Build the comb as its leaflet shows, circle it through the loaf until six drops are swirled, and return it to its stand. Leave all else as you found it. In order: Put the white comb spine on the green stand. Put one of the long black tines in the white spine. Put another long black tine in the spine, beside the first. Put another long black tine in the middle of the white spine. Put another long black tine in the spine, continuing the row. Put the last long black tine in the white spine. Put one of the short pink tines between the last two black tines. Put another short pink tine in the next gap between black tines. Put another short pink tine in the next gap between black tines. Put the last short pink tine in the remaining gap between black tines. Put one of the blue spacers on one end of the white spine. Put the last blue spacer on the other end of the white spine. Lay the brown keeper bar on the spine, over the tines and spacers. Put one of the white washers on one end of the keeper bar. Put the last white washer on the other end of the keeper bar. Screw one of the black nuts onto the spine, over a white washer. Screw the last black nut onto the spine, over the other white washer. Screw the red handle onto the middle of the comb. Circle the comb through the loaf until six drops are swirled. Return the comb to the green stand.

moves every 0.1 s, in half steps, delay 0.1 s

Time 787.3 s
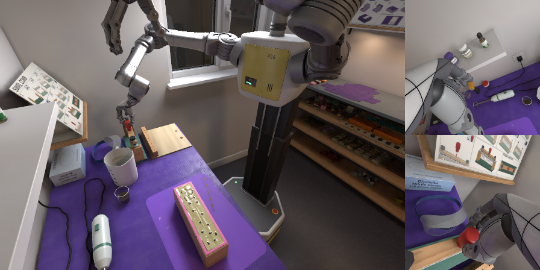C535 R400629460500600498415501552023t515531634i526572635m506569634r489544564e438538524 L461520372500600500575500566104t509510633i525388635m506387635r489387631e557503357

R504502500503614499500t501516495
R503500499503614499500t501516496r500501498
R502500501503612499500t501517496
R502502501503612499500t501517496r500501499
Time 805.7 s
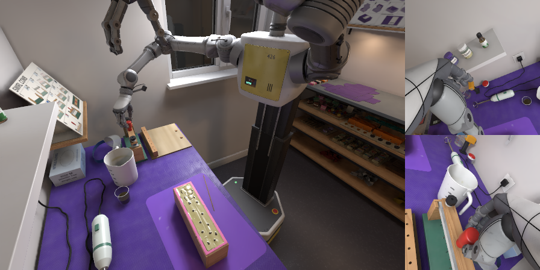C535 R400630460500600500469500405024t515530634i526571635m507569635r489546560e446549555 L460520373500600500575500566104t509510633i525388635m506387635r489387631e557504357

R504500500500500500500t500515496
Rt500509498i499494499m500497499
Rt500501500i500499500m500499500
R504500500500500500500t500499500i500501500m500501500
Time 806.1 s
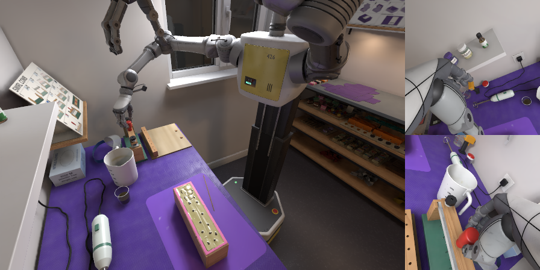C535 R400630460500600500469500405025t515529634i526571636m507569635r489546560e446549555 L460520373500600500575500566104t509510633i525388635m506387635r489387631e557504357

hold
Rt500500499i500501500m500501500
Rt500499500i500501500m500501500
Rt499496500i500504500m500505500
R504498500m500505500
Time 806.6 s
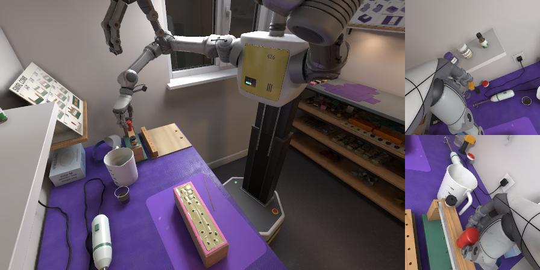C535 R400630460500600500469500405030t515527634i526574636m507572635r489546560e446549555 L460520373500600500575500566104t509510633i525388635m506387635r489387631e557504357

Rt500498500m500504500r500500501
Rm500503500r500498505
R503496499500484500500r500497507
R502496501502446501500r500498507e494560485
